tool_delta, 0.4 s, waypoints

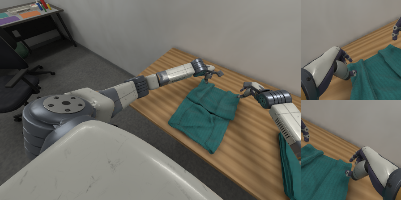R 531 517 422, -5 93 35, 59 -25 76, 19, tips 15 23 124, 15 70 126, 6 44 74, -10 41 66, -21 39 60. L 379 519 540, 35 93 3, -60 25 -76, 18, tips 15 -24 124, 15 -70 125, 7 -43 74, -10 -40 66, -21 -39 59. Base. Head 39 54. Camera 609, 0 81 58, 100 0 0

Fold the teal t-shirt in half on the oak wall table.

R497539553499500500500t500500500i500500500m500500499r500499500l500500500 L486461548501500500501t500501500i500499500m500500500r500500500l500500500 B500500500
